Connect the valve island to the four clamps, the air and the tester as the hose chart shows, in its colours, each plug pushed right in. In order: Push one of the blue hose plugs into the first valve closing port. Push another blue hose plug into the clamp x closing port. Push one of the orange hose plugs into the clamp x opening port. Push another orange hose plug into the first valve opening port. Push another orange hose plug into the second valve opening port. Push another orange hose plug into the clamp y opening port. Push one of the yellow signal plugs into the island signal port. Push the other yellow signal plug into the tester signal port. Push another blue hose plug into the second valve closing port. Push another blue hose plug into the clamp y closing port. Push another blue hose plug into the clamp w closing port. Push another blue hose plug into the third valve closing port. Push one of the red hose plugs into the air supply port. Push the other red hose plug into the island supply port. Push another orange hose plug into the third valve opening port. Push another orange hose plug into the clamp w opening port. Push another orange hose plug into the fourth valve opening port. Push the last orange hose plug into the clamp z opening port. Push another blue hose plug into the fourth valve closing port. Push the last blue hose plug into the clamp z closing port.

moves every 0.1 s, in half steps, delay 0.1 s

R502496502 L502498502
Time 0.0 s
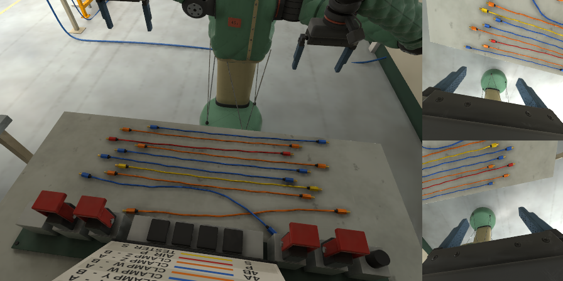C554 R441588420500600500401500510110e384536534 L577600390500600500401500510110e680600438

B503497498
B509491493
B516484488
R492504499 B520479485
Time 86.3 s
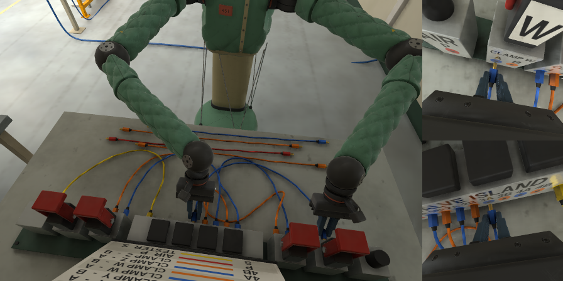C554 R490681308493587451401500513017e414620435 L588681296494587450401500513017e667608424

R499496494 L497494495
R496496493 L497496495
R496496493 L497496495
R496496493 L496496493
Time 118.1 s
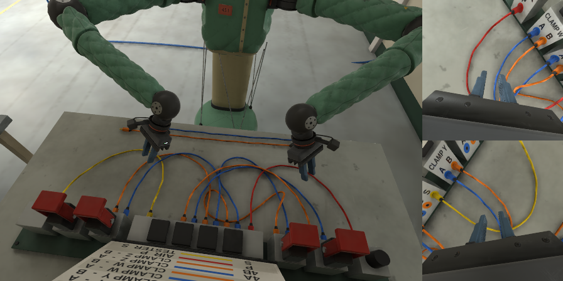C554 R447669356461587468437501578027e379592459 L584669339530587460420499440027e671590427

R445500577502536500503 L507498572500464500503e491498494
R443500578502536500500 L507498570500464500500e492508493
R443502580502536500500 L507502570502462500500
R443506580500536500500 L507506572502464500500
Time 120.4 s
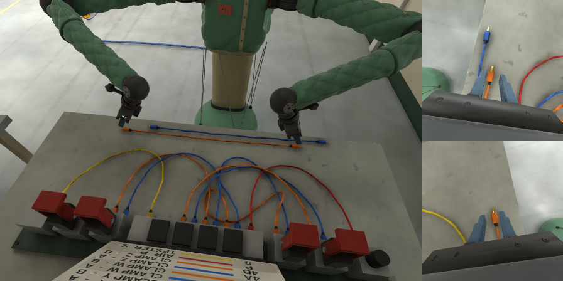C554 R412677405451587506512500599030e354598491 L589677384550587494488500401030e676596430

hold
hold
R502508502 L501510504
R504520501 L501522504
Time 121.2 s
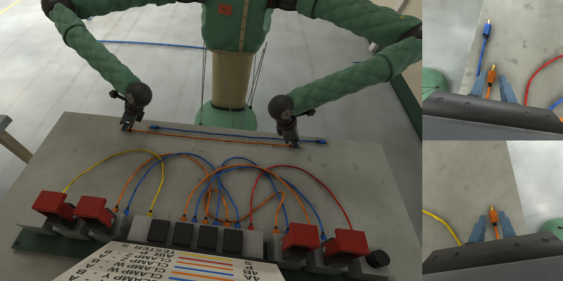C554 R413685405451587506512500599030e355601489 L589686384550587494489500401030e675599429

R500518502 L500518502
R500506502 L500508502
hold
hold
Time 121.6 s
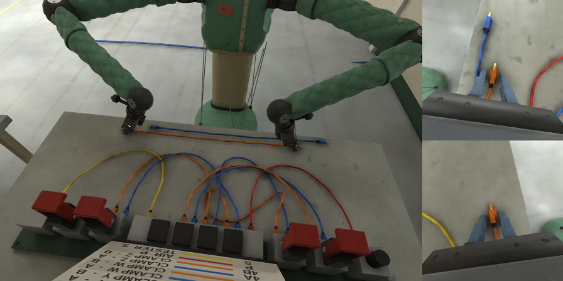C554 R413690404451587506512500599030e356604489 L589690384550587494489500401030e674602429

R500498502500500500470 L500498502500500500470
hold
hold
hold
hold
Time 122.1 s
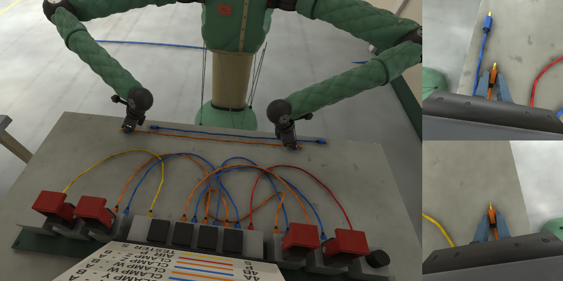C554 R412690405451587506512500599017e356604489 L589690384550587494488500401017e674602429

hold
R502494502 L502496502
R502486500 L500486500500502500500
R501474496498498500500 L497476495
R498460482498492500500 L486462483500508500500e481478486
R495450466500486500500 L473450469500514500500
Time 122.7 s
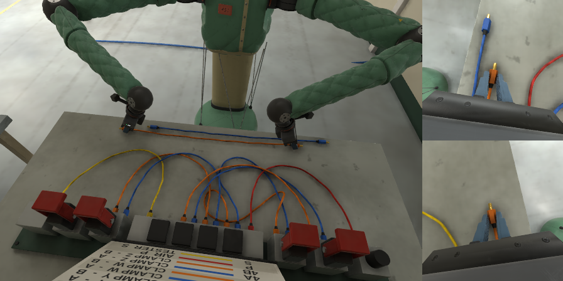C554 R413687404451587505511500599017e355603489 L588687383550587494488500401017e674601429

R493446446500480500500 L459444450500522500500
R492448432500474502500 L447446436500528500500
R492444422500470502500 L442446429498530500500
R492446422500468500500e522476469 L439448427498532500500
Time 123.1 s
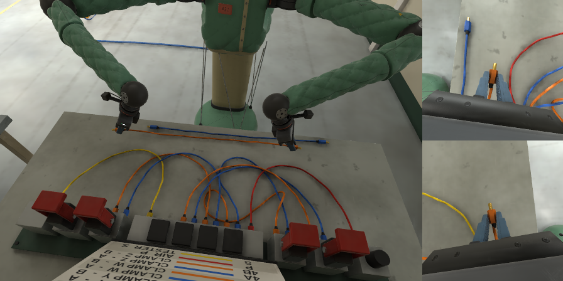C554 R411677393450587498496500600017e357598486 L580676372548587486472501404017e667594424

R492448422498466500500e519476473 L437450427500534500500e438476466
R492450422498466498500e517482476 L436452428500534500500
R493462428498466500500 L428462432498534500500
R492476432498466500500 L424476439498534500500
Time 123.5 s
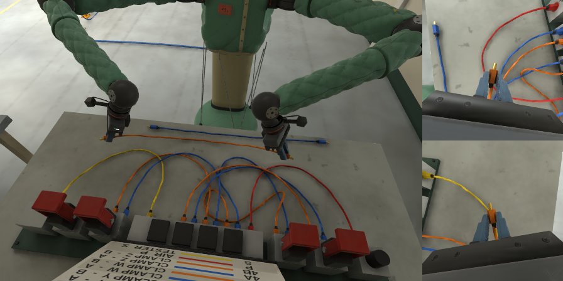C554 R408666374452587486471500596017e360592482 L565666356543587475449501414017e655588418

R492484432500466500500 L414484441498534502500
R493492436500466500500 L408494444498536502500
R495496438498464500500 L407498446498536500500
R493496438498464500500 L407498446498536500500
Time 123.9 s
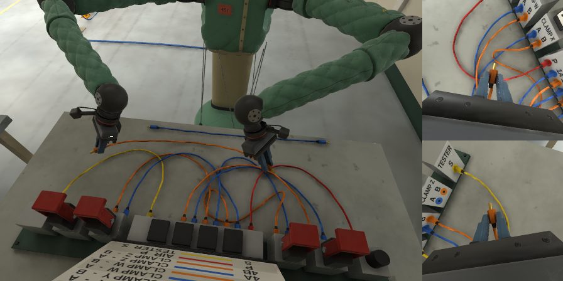C554 R406663359457587475448499585017e362591479 L546663342535587464428500430017e641587412

R493496438498464500500 L405498447500536502500
R493498440500466500500e520510471 L407498448500536502500
R496500442500466500500e521508473 L406500453498536500500
R497502446498466498500 L405504457498534500500e412520480
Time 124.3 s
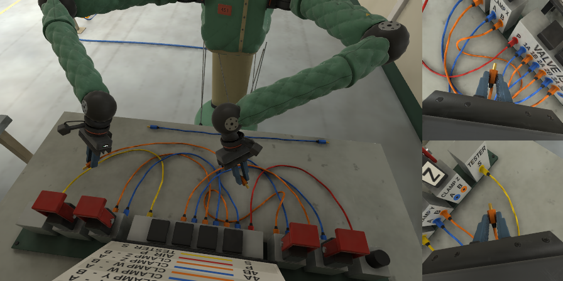C554 R404663345466587464427499568017e364592476 L525663330524587457412501452017e625588407

R496506452498466500500 L400510462498534502500e408526481
R496510460500470500500 L400510470498532502500e411530484
R497516466500470500500 L399518477500530500500e405536487
R497516468498470500500 L397520479500530500500
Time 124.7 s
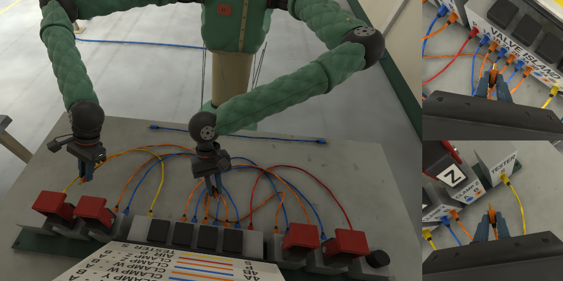C554 R403665335475587457413500550017e366593473 L505664322514587452404500473017e608590403

R498518470498472500500 L395520479498530502500
R497518468500472500500 L398520481498530502500
R498518470500472500500 L406522483498528502500
R499520476500476500500 L419524485498524502500
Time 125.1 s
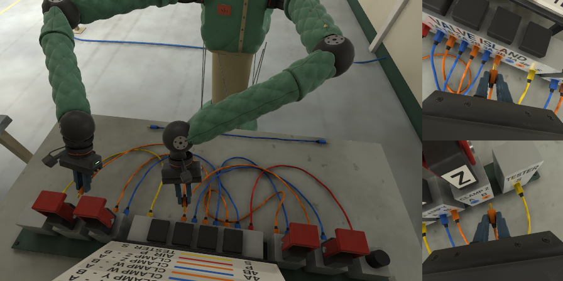C554 R401670326486587452404500527017e368597471 L479670316502587450400501498017e589596402

R499522484498484500500 L441528490500518500500
R502526489498490500500 L464528493500512500500
R501526496500494500500 L485526497
R504520499 L498526500
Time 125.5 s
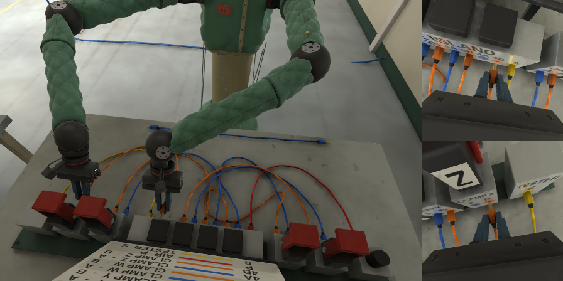C554 R400675322492587450401500514017e369601469 L466675313495587451401501512017e577601403

R504512501 L503516503
R502506502 L503506503
R501500504 L502500502
hold
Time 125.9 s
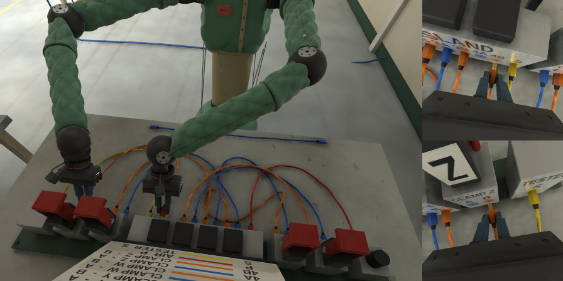C554 R400680321494587450401500513017e370603468 L464680313494587450401500513017e576604403

hold
R502496502
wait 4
L503496503
R503494503
hold
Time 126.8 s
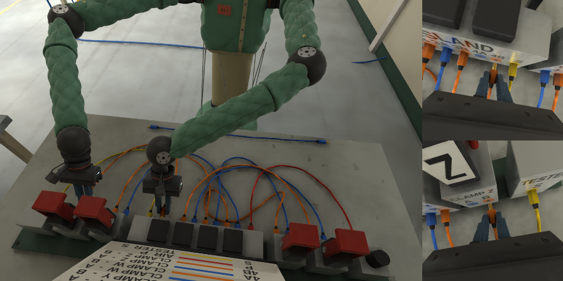C554 R400681321494587450401500513017e370603468 L464680313494587450401500513017e576604403

L503494503
hold
hold
L502496502
R503496497 L502498498
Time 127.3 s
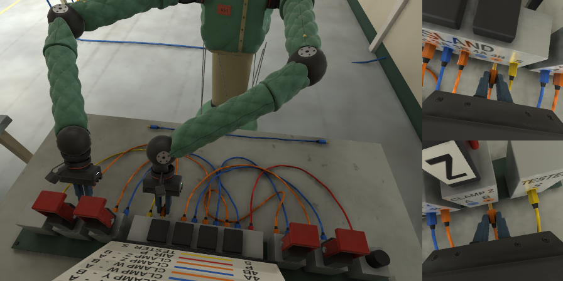C554 R400680321494587450401500513017e370603469 L465680313494587450401500513017e576604403

R505498493 L501498494
R503498493 L500498492
R501496494 L500496492
R501494494 L503496493
